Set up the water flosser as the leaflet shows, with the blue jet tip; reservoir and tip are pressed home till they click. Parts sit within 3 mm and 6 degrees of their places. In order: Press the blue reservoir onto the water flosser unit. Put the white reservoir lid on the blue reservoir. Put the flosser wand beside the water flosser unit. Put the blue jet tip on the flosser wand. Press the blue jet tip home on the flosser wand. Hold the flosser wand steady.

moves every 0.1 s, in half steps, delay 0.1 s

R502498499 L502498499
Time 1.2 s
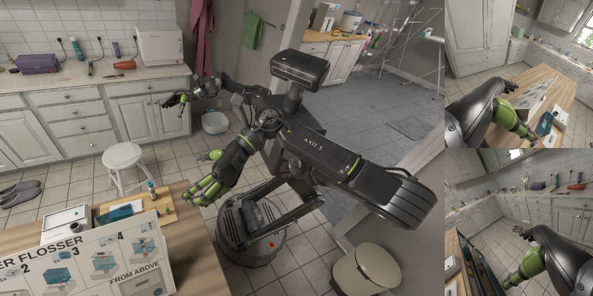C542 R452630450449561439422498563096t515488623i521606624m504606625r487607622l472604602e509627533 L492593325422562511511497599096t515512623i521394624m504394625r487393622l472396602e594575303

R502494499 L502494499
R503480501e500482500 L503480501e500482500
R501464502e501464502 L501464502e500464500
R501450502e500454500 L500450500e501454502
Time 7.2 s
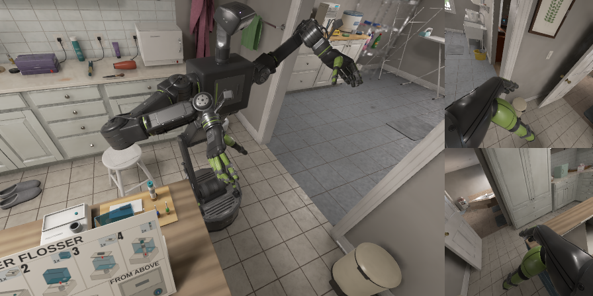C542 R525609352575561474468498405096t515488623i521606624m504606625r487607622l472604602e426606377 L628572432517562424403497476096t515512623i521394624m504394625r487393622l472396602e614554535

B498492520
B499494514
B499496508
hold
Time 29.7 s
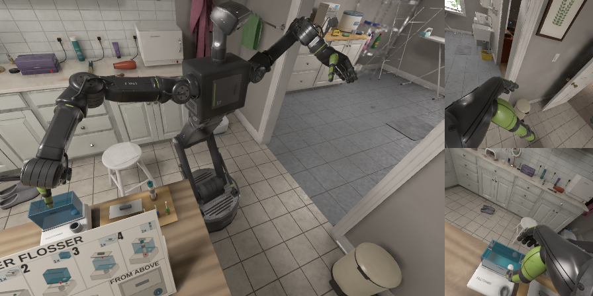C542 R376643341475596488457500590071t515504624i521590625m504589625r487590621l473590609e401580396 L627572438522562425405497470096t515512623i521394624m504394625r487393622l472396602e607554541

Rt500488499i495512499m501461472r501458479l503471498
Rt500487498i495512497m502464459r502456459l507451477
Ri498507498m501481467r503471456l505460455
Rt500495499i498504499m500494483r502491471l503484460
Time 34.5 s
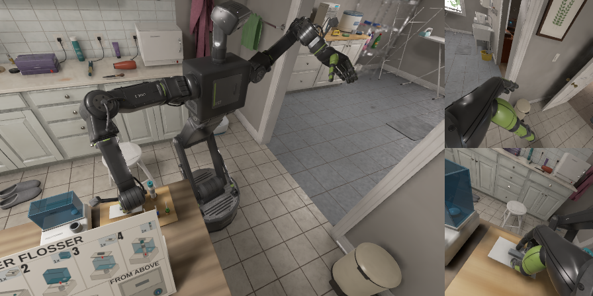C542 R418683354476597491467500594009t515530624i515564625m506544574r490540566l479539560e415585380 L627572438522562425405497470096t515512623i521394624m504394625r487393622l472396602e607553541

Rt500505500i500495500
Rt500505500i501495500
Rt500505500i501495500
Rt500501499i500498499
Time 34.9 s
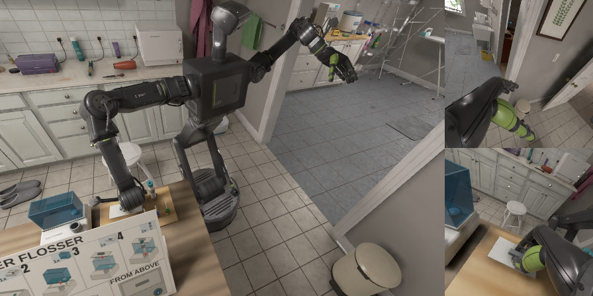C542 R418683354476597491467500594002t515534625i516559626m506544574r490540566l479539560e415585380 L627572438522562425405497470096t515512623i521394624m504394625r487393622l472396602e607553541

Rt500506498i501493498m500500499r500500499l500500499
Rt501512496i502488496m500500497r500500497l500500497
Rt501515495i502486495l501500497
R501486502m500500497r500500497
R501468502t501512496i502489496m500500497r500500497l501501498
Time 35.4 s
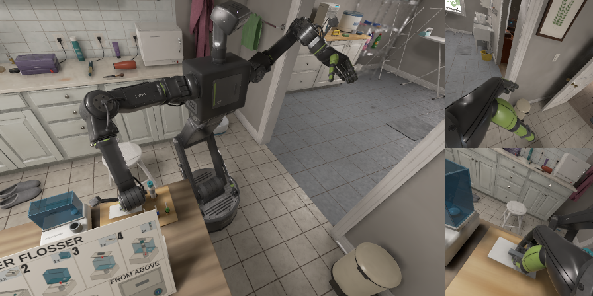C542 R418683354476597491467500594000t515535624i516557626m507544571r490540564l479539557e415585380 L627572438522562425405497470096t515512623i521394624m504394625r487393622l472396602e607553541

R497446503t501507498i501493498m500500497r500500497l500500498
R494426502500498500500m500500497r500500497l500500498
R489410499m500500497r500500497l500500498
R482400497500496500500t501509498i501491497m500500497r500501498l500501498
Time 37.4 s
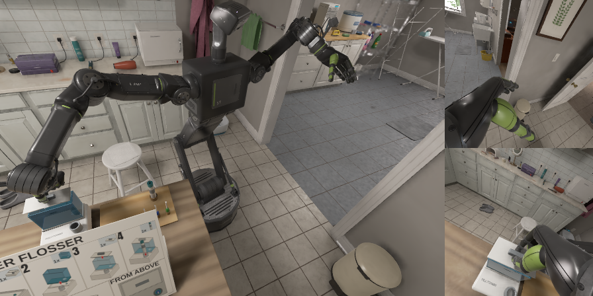C542 R372645338477597489457500590001t515535624i516557626m507545563r490543556l478542551e408574390 L627572438522562425405497470096t515512623i521394624m504394625r487393622l472396602e607554541

Rm500500502l500499501
R500498500504500499500
R500500500511502496500
R500500500513504496500
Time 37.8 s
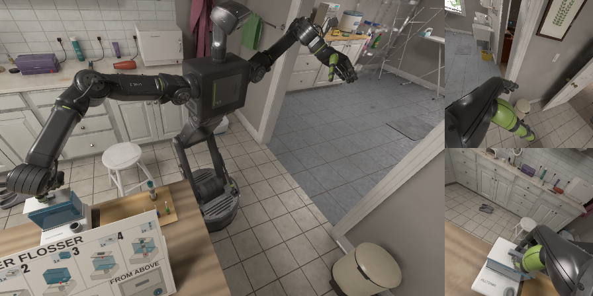C542 R372645338478597493458497591001t515535624i516558626m507545565r490543557l478541552e409576388 L627572439522562425405497470096t515512623i521394624m504394625r487393622l472396602e607553541

R501500502513506496500
R503504501510504497500
R503510503
R501508502
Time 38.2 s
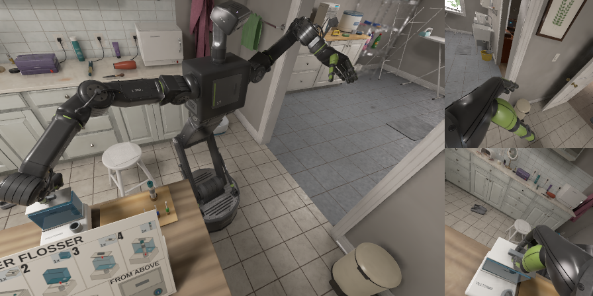C542 R372646338480598501460491591001t515535624i516558626m507545565r490543557l478541552e411580385 L627572438522562425405497470096t515512623i521394624m504394625r487393622l472396602e607554541

R499502496
R498498494498500501500
R499498496
R500498500494500502500
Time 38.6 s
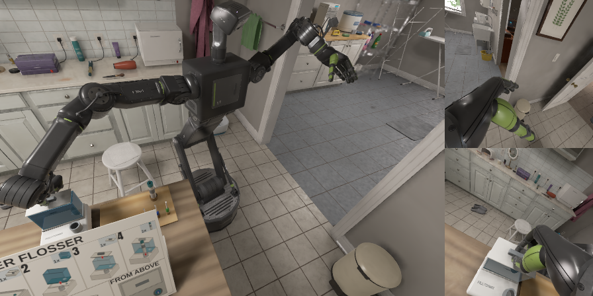C542 R371647337480598500460492591001t515535624i516558626m507545565r490543557l478541552e412582384 L627572438522562425405497470096t515512623i521394624m504394625r487393622l472396602e607554541

R499502503490500501500
R499504504488500502500t502508498i501491497r500499501
R502506506488500502500t503509497i502489496r499500500
R502506506t503510497i502488496m500500499r500500499l501501499
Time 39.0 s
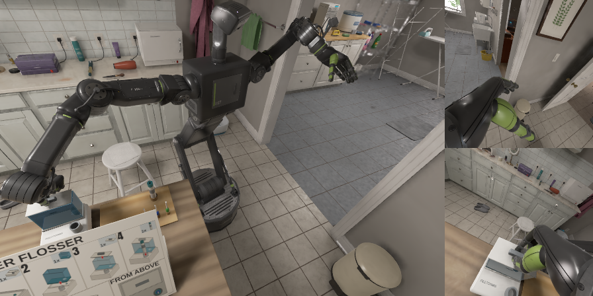C542 R371649338479597493460498592001t515536624i516558626m507545565r490542558l478541552e408580388 L627572439522562425405497470096t515512623i521394624m504394625r487393622l472396602e607553541

R502506506496500501500t502512496i502487495
R502504506m500500498
Rt502509498i502491497r500501499
Rt502511497i502490496
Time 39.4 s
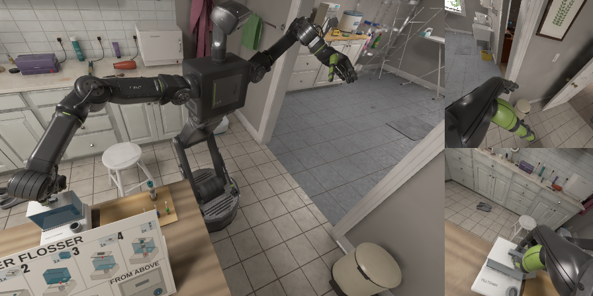C542 R371650338478597491460500592001t515535624i516557625m507545563r490543557l479542551e408579389 L627572438522562425405497470096t515512623i521394624m504394625r487393622l472396602e607553541

Rt502512496i502489496
hold
Rt501505499i501495499
Rt500499500i500501500
Rt500497500i500502500
Rt500495500i499504500
Rt500489500i499512500m500500502r500499502l500499501
Rt499488500i498513500m500499507r500498506l500499503
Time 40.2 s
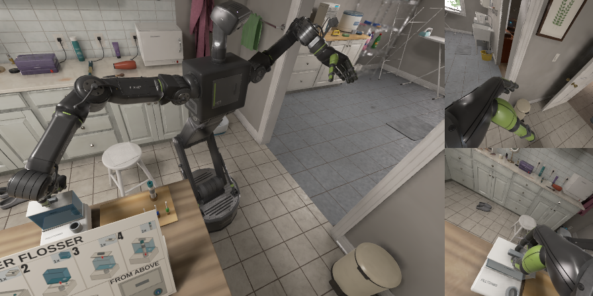C542 R372650338478597491460500592006t516532624i516560625m507545563r490543556l479542551e408579389 L627572438522562425405497470096t515512623i521394624m504394625r487393622l472396602e607553541

Rt499489500i499512499m500499505r500499504l500499503
Rt499493500i499508499m499500506r500497504l500498505
Rt499497500i499505500m499500506r500499505l501498505
Rt500505500i500497500l501499504
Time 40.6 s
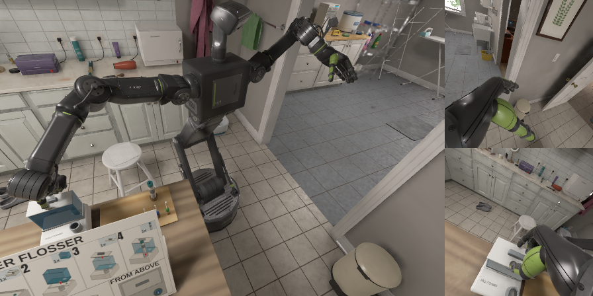C542 R371650338478597491460500592022t515522624i515574624m506544570r490540562l478539556e408579389 L627572438522562425405497470096t515512623i521394624m504394625r487393622l472396602e607553541

Rt500512498i501489499m500499500r500501500l501500500
Rt501517497i502484498m500500497r500500497l500500497
Ri502488498m500500497l501500497
Rt500504499i500495499m500500497r500500497l501500498
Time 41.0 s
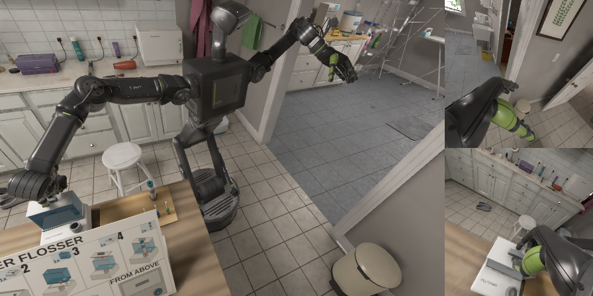C542 R372650338479597491460500592003t516534622i516562623m506543571r490540563l479539556e408579389 L627572438522562425405497470096t515512623i521394624m504394625r487393622l472396602e607553541

R503484503t499488503i498509502m500500502r500500502l500500502
R508464506t499485503i498511503m500500502r500499503
R515452508t499489502i499508502m500500502
R523452514500498500500t500497500i500502500m500500502r500500502l500500502
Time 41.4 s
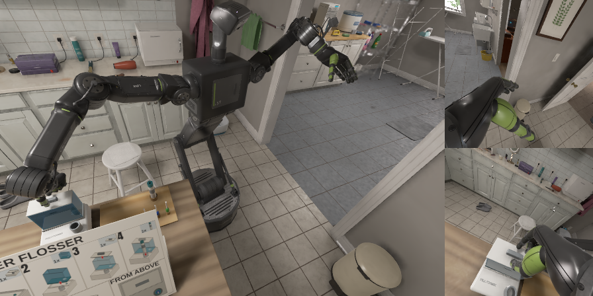C542 R372646339478597491460500592017t515524625i515570626m506543572r491540564l479539558e408577389 L627572438522562425405497470096t515512623i521394624m504394625r487393622l472396602e607554541

R543464522498490501500t500501500i500499500m500500502
R564476534497482503500i500499500m500500502
R581488543496476506500t500501500
R589498549496474506500e501448544
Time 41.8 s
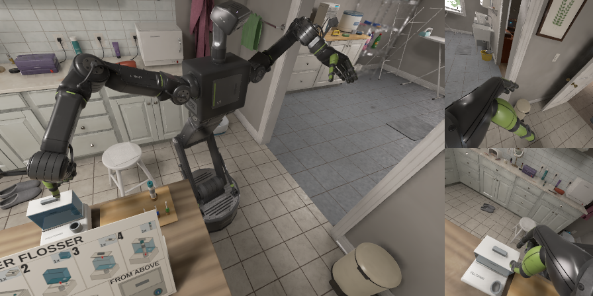C542 R385639345477596486450501586018t515524625i515570626m506543574r491540566l479539559e408562398 L627572438522562425405497470096t515512623i521394624m504394625r487393622l472396602e607554541

R594506552495470504500
R594510552495470504500
R594512550496470506500
R593512548495470504500
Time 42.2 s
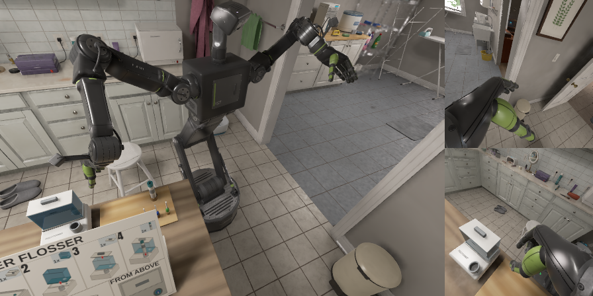C542 R403641354477595478434502575017t515524624i515570626m506543574r491540566l479539559e409555404 L627572439522562425405497470096t515512623i521394624m504394625r487393622l472396602e607554541

R592512550495470504500
R592512550495470504500
R592514550497470505500
R591514548497470505500
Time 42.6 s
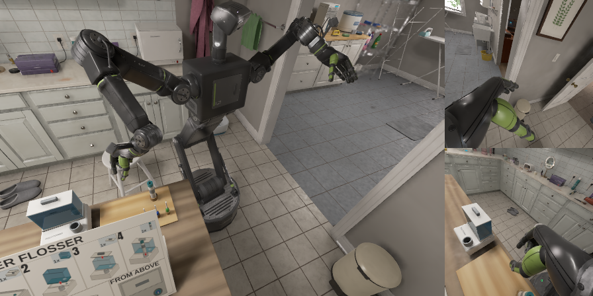C542 R425644366480593468417501556017t515524624i515570626m506543574r491540566l479539559e413552402 L627572439522562425405497470096t515512623i521394624m504394625r487393622l472396602e607553541

R588518545495470504500
R582524541495472504500
R564530530499480503500
R542534518500490500500
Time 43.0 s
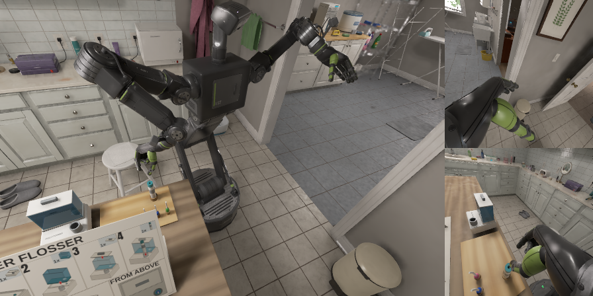C542 R441648374483591462408499539017t515524624i515570626m506543574r491540566l479539559e418557392 L627572439522562425405497470096t515512623i521394624m504394625r487393622l472396602e607553541

R521526508
hold
hold
hold
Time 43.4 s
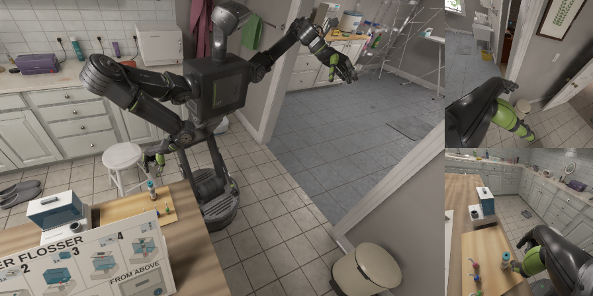C542 R445652375484591461407499537017t515524624i515570626m506543574r491540566l479539559e423561385 L627572438522562425405497470096t515512623i521394624m504394625r487393622l472396602e607554541

R496516493t500498500i500502500
R493534485500498500500t500497500i500503500
R489544480t500497500
R489544480
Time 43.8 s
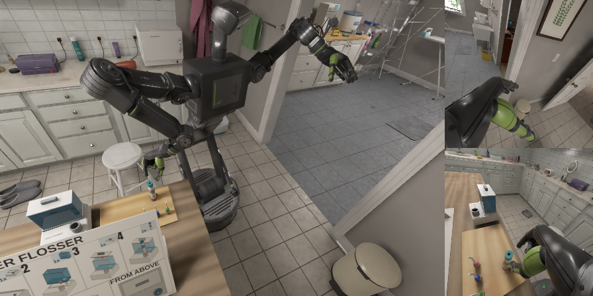C542 R444658372484591461407500536021t515521624i515572626m506543574r491540566l479539559e424565382 L627572439522562425405497470096t515512623i521394624m504394625r487393622l472396602e607554541

R493538485
R495526491
R496512495
hold
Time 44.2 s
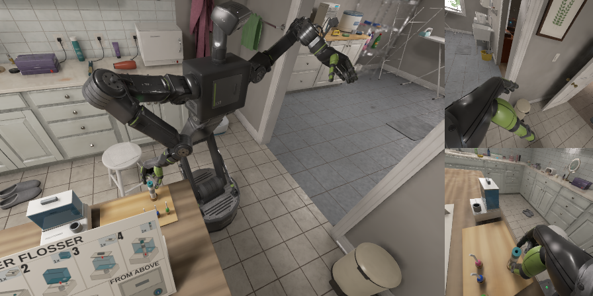C542 R443665369484591461407499536022t515521624i515573626m506543574r491540566l479539559e425569379 L627572438522562425405497470096t515512623i521394624m504394625r487393622l472396602e607554541

R501498502
hold
Rt500506500i500494500
hold
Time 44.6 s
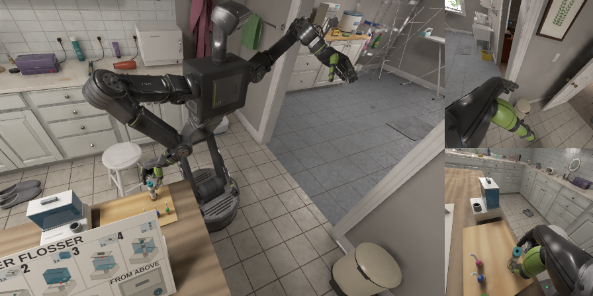C542 R443665369485591461407500536022t515521624i515572626m506543574r491540566l479539559e425569379 L627572439522562425405497470096t515512623i521394624m504394625r487393622l472396602e607554541

Rt500506500i500493500
Rt500505500i500493500
Rt500504500i500493500
Rt500504500i501493500
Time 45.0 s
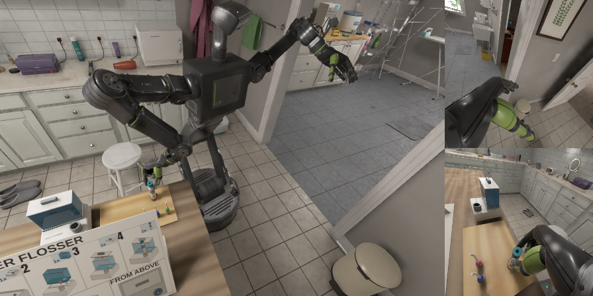C542 R443665369485591461407500536010t515528625i515564626m506543574r491540566l479539559e425569379 L627572439522562425405497470096t515512623i521394624m504394625r487393622l472396602e607554541

Ri501495498
Rt501509497i502491496m500500498r499501499l500500499
Rt502515495i502487495m500500497r500500497l501500497
Rt502515495i502486495m500500497r500500497
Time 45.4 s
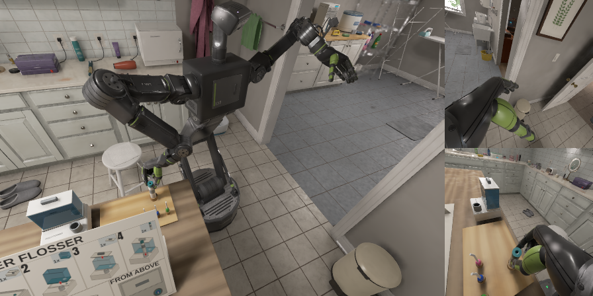C542 R443665369485591461407500536008t515529625i516561625m506543573r490540565l479539559e425569379 L627572439522562425405497470096t515512623i521394624m504394625r487393622l472396602e607554541

R499496503m500500497r500500497l501501497
R499482503t501514496m500500497r500500497
R498466501m500500497r500500497l500500498
R495454497m500500497r500500497l500500498
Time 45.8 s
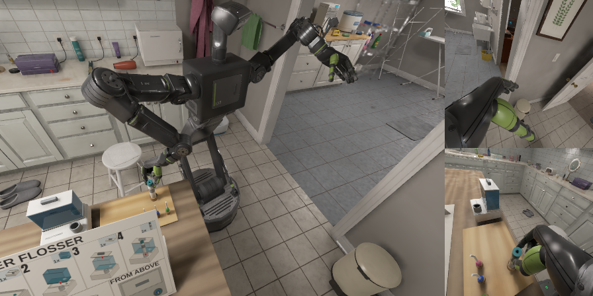C542 R443662369485591461407500536008t515530624i516561625m506544569r490540561l479540555e424568380 L627572438522562425405497470096t515512623i521394624m504394625r487393622l472396602e607554541

R487450494
R465450478m500500497r500501497l500501498
R443454460498498501500e467454561
R426462446t502514496m500500497e473452561
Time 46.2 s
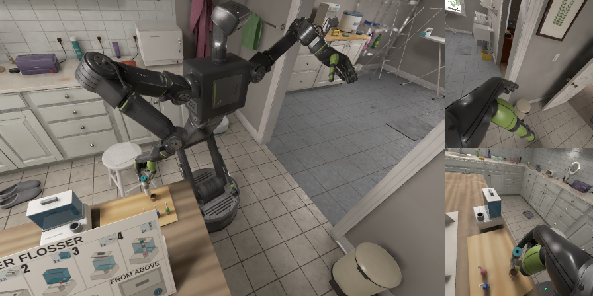C542 R436651364485591461407500536008t515530624i516561625m507544565r491541557l479540552e417559392 L627572439522562425405497470096t515512623i521394624m504394625r487393622l472396602e607554541

R416468441m500501498r499501499l500501499e482460554
R413472438501498502500
R412472436
R412474436498496501500m500501499r500502499
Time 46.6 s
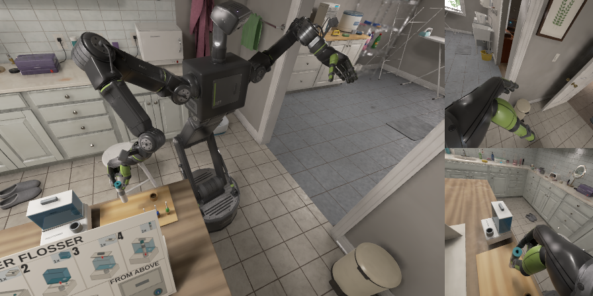C542 R420646352486591461406500535008t515530624i516561625m507545563r490542557l478541551e414553400 L627572439522562425405497470096t515512623i521394624m504394625r487393622l472396602e607553541

R412474436
R412476436
R417480437499498503500
R425488442
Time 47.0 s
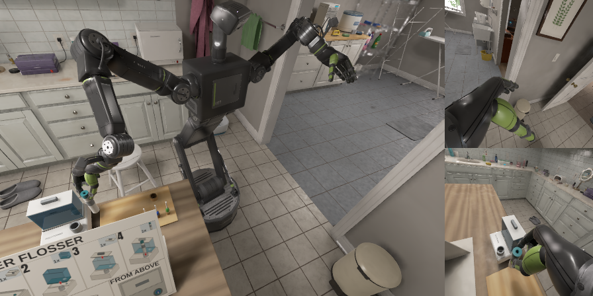C542 R399641337487591460405500533009t515530624i516561625m507546562r490543556l478541551e410553405 L627572439522562425405497470096t515512623i521394624m504394625r487393622l472396602e607553541

R436498451
R455512466500498500500
R477522482
R494516494
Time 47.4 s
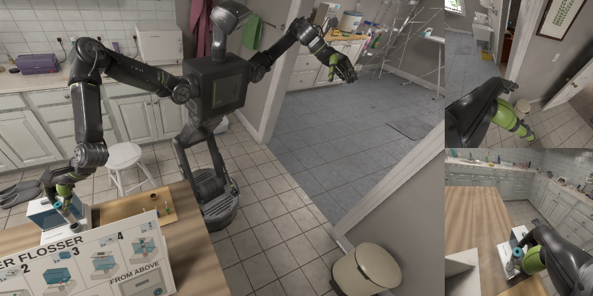C542 R388644329488591461405501531009t515530624i516561625m507546562r490543556l478541551e408558402 L627572438522562425405497470096t515512623i521394624m504394625r487393622l472396602e607553541

hold
hold
hold
hold
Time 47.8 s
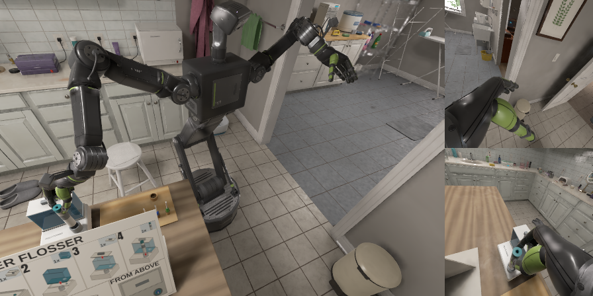C542 R388645328487591460405500531009t515530624i516561625m507546562r490543556l478541551e408558401 L627572438522562425405497470096t515512623i521394624m504394625r487393622l472396602e607553541

R501498502
R501500502
R501504504501500502500
R499508504501500504500
R501508504503500503500
